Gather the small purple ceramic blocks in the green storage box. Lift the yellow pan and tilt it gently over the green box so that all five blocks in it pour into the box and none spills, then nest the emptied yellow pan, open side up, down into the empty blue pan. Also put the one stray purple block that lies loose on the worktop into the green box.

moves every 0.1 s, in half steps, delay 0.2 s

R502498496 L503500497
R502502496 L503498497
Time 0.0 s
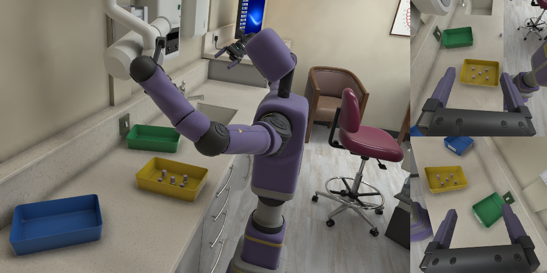C524 R524571602430546445428457555068e587586598 L475567479515547587596515475068e511579422

R503508497e490512502 Le493502510
R503518499e486526503 L503498499e492508514
R501526498e486534503 Le489512517
R501530498e488538503 Le490512519
R503532497e488540503 Le489512521
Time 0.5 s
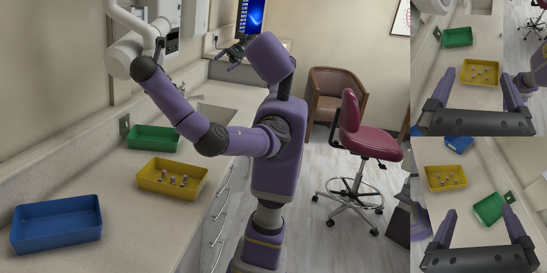C524 R523575602430546445428457555068e586591598 L475567479515547587596515475068e510581424

R503534497e486542503 Le491512522
R502532496e486540503 Le491512522
R502528496e486536503 Le491510522
R503522497e488528502 L503500499e494508519
R503514497e488520502 L503502497e497506512
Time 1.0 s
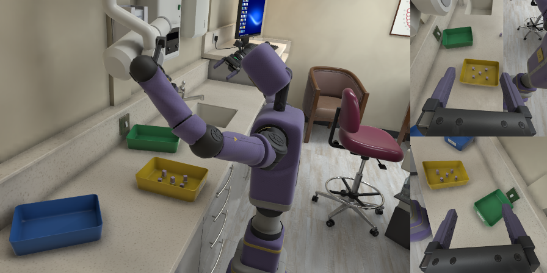C524 R523584602430546445428457555068e584601598 L475567479515547587596515475068e508584429

Re488512502
L503500497
hold
hold
R500514480503500497460
R497530460505498493460
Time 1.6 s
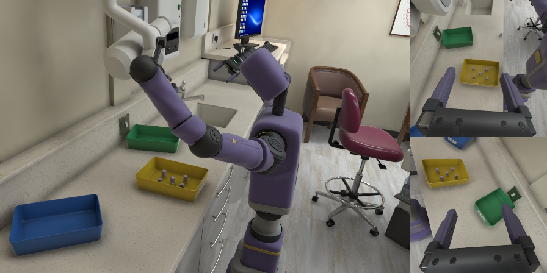C524 R524586602430546445428457555068e583604599 L476567479515547587596515475068e508585430

R495544439507496490460
R494558422510496487473
R492568410511494483500
R493572404511494479500
R491570403512494477500
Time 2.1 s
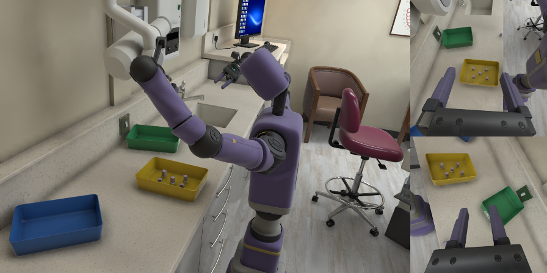C524 R521598588436556447423460550026e597601596 L476567479515547587596515475068e508585430

R489568402514492478500
R489566402514492478500
R492566401514494478500
R492564401513494479500
R490562400513494479500e383552500
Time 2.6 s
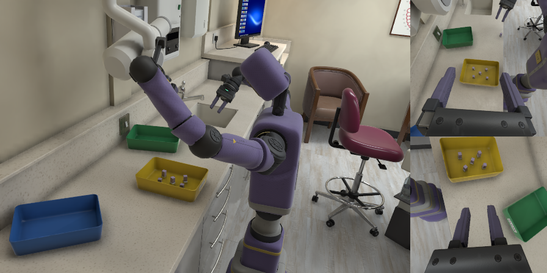C524 R518617561454575453413472541026e586608598 L475567479515547587596515475068e508585430

R489564402513494479500
R491564403512494481500
R494566406511494483500
R495570413511496485500
R500568428507498490500
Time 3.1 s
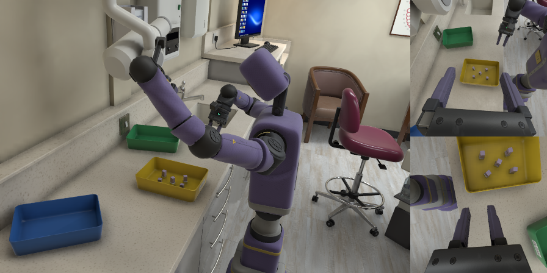C524 R515635535472588461407485533026e555620593 L475567479515547587596515475068e508585430

R505562448503498497500
R508550471
R507536488
R504520495
hold
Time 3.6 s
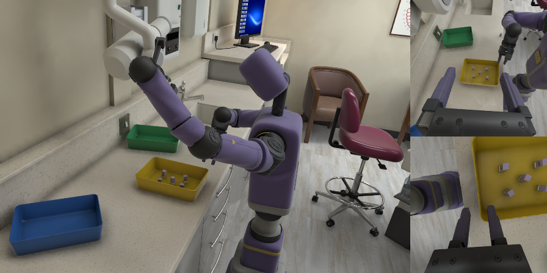C524 R515652520478591465406489531026e546629585 L475567478515547587596515475068e508585430

R503500499500500500500
hold
R502500501
R497512497
R495524491
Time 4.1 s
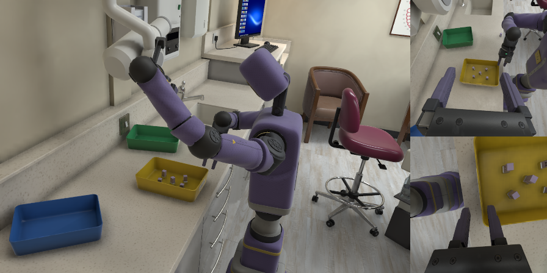C524 R515654519478591465405489531026e546630584 L475567478515547587596515475068e508585430

R493536491
R493544491
R496542494
R496536498500500500500
R499528502
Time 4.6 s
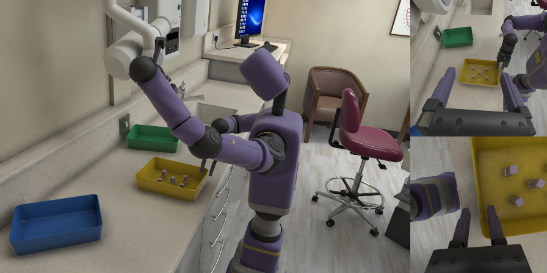C524 R513663517478591465405489531026e547635582 L475568478515547587596515475068e508585430

R501520503
hold
hold
hold
hold
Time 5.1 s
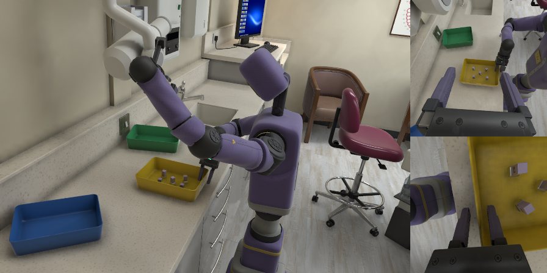C524 R512669517478591465405489531026e549637582 L475567478515547587596515475068e508585430

hold
R504498502
hold
hold
R504498500498500499474
hold
R504500502
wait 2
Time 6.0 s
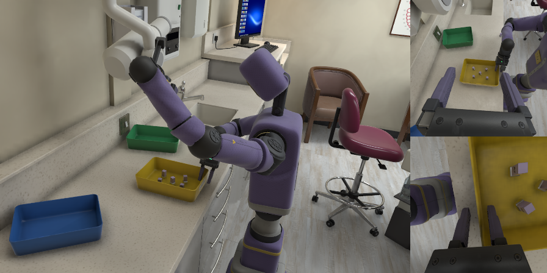C524 R512668517479591464405490531012e549637582 L475567478515547587596515475068e508585430

hold
R502496501
R502484501
R502468501
R502450501
R503434503
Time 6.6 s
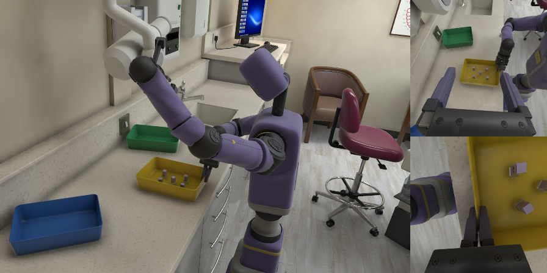C524 R512666517480591464405491531003e547635582 L475568479515547587596515475068e508585430

R494420508496506500500
R485416515490512498500
R477430525486520496500
R470448531480526496500
R466458534477526497500
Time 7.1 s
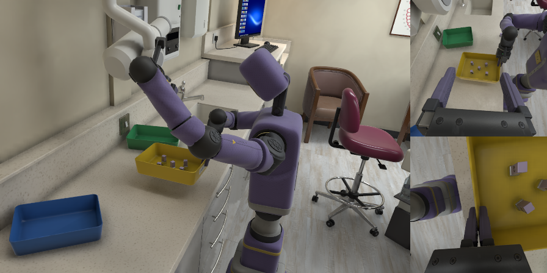C524 R510647519479590461407495537003e543626584 L475567478515547587596515475068e508585430

R466460535477526497500
R464462535479528498500
R464464535478528500500
R466464535478528501500
R466464535478528501500
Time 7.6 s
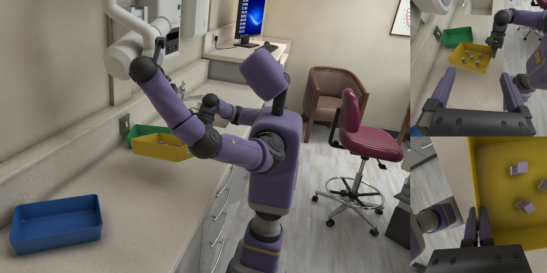C524 R499636528473582449420510559003e548624587 L475567479515547587596515475068e508585430

R464464535478526501500
R464466535479526504500
R466466535478528506500
R466468535478528506500
R463470536480526507500
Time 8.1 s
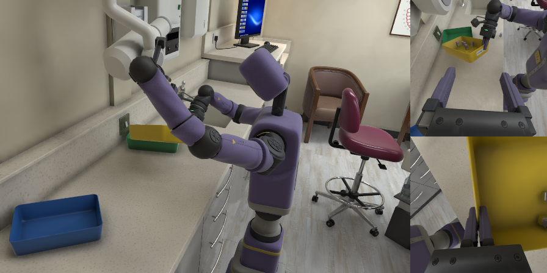C524 R488627538458569441438525574003e550623589 L475567479515547587596515475068e508585430

R463470536479528509500
R466472535479528509500
R466474535481526509500
R466476534483526510500
R469478532485524511500
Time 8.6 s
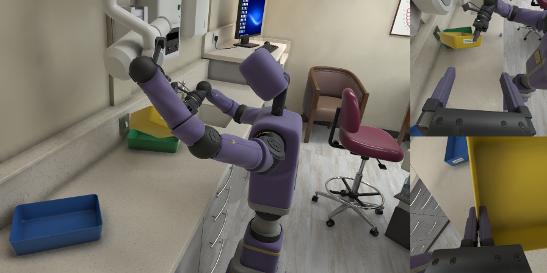C524 R478619547440554441456540581003e552624590 L475567479515547587596515475068e508585430

R476482527487520510500
R481486520490516509500
R487490516492512508500
R493492512496508505500
R498496506498504504500
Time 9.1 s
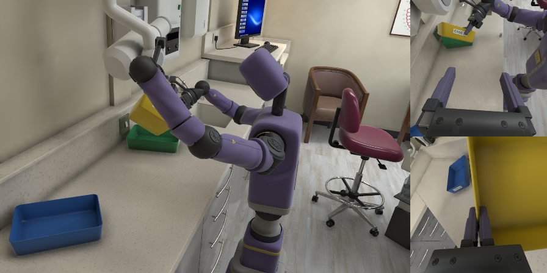C524 R469615555426541447469548582003e552625589 L475567479515547587596515475068e508585430

hold
hold
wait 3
R505498498
hold
hold
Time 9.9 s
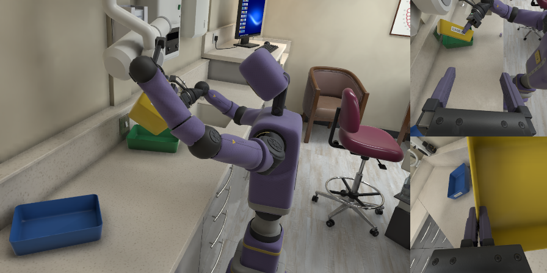C524 R468614556424539448470550581003e552625589 L475567479515547587596515475068e508585430

hold
R508492508496500505500
R513488516489500511500
R520486526483502515500
R525484532480502517500
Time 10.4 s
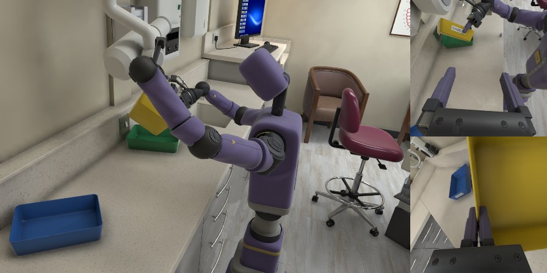C524 R469613557423534446468552579003e554626590 L475567479515547587596515475068e508585430

R529486538476500520500
R532488542474500521500
R530490543474500520500
R528492542475500518500
R528496538477500519500
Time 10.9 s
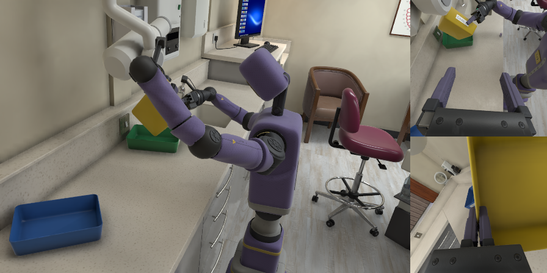C524 R477610568419506442458563565003e564634591 L475567479515547587596515475068e508585430

R528498536478500517500
R526500535479500515500
R527502533480500516500
R527502533480500516500
R527504533480500516500
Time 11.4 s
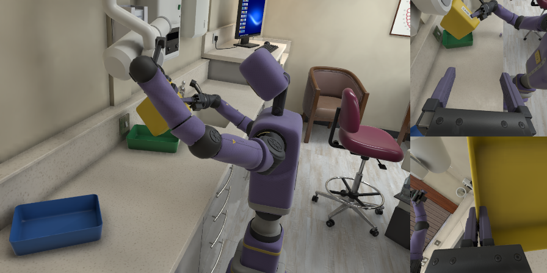C524 R484610580420479444447569549003e569642587 L475567479515547587596515475068e508585430

R527504533480500516500
R527504533479498515500
R527504533479498515500
R525504532480500517500
R525506532480500517500
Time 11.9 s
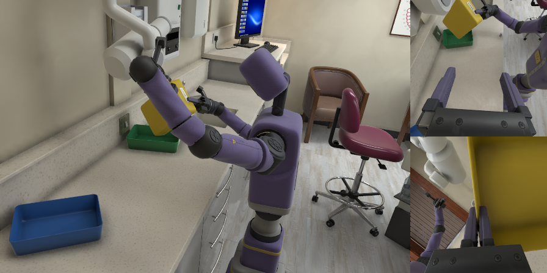C524 R491611590424461449439570537003e570648582 L475567479515547587596515475068e508585430

R526508531479498515500
R526508531479498515500
R524510530480498516500
R523510527483498515500
R520510524483498515500
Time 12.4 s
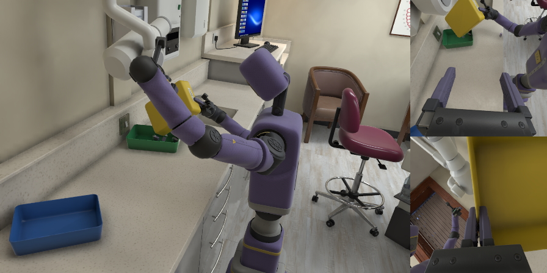C524 R497615600430441459430567523003e569651579 L475567479515547587596515475068e508585430

R517510520484500513500
R515508515487500510500
R511506509491498507500
R508504508493498506500
hold
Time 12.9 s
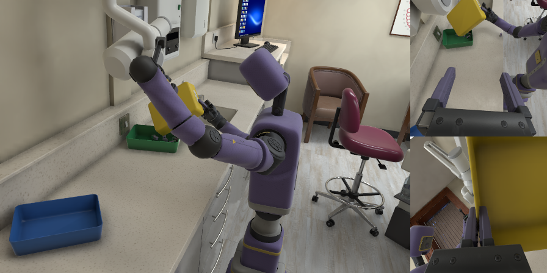C524 R501618606436430467424563514003e567652577 L475567479515547587596515475068e508585430

R504498500
hold
R503496497499500502500
hold
hold
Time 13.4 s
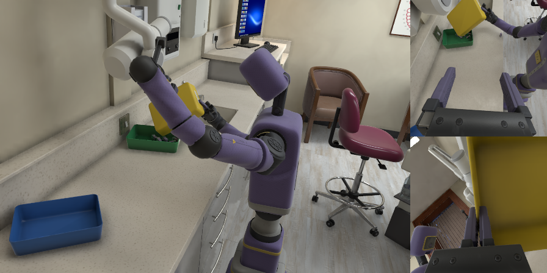C524 R502618607437429468423563512003e566652577 L475567479515547587596515475068e508585430

hold
hold
hold
R502496496
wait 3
R503476497
R503456493502500501500
R505456474511494494500
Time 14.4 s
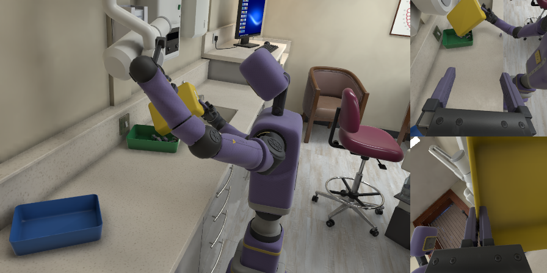C524 R501618606437429468423563512003e566652577 L475567479515547587596515475068e508585430

R507462453523486486500
R507466438534482482500
R508472430540480482500
R510482426542478483500
R510490424544478484500
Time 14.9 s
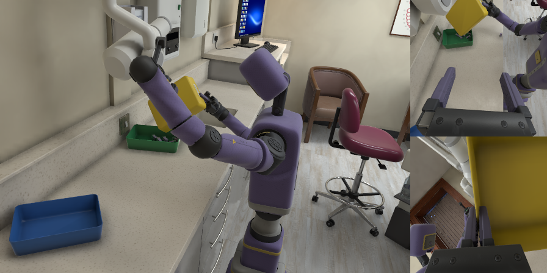C524 R502607595434445449429568517003e573648583 L475567479515547587596515475068e508585430

R510496426546478484500
R511502427545478486500
R513506427544478488500
R512510429545478491500
R512512431546478493500
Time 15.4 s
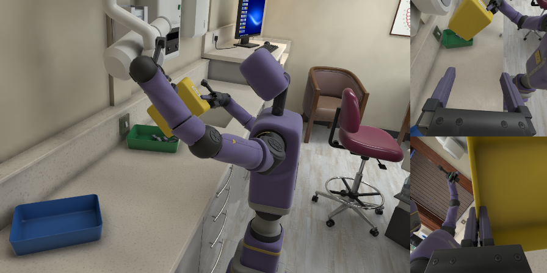C524 R504606575442483420435569532003e576638590 L475567479515547587596515475068e508585430

R512512431548478494500
R513516434547478496500
R514522436546478498500
R514528436546478500500
R514536436547478502500
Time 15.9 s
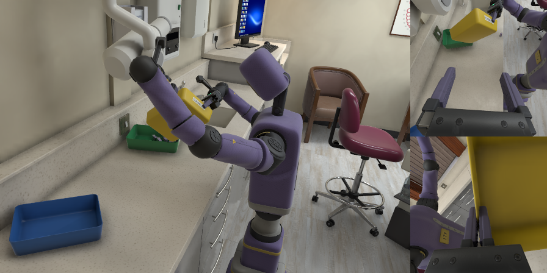C524 R507610556461524411431556546003e571630594 L475567479515547587596515475068e508585430

R512542436548478505500
R511548437547478507500
R510554439546478509500
R510558441545478510500
R510560441543478512500
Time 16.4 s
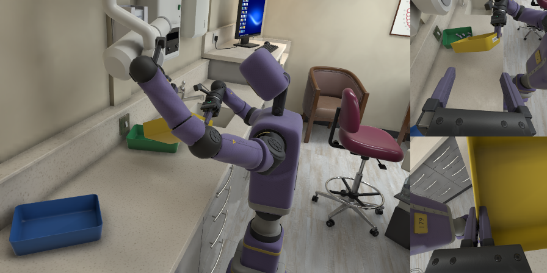C524 R510622539477561424420532551003e561627593 L475567479515547587596515475068e508585430

R509560443541478511500
R507560448540480513500
R507558453537482516500
R508556456533482514500
R507556462528484512500
